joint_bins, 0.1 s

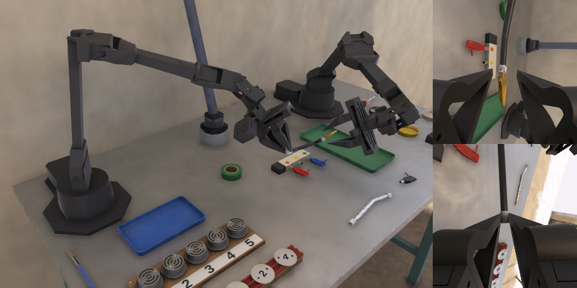R joints 61 9 101 -30 38 143, 359 -62 156, 54 34 -77, 71 32 64, 11. L joints 33 46 53 46 115 139, 363 114 133, -79 -26 -55, -57 0 82, 34. Camera 852 -684 634, -67 54 -51, 63 77 -1

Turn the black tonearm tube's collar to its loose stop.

128 128 128 128 128 128 22 129 129 131 131 127 128 131
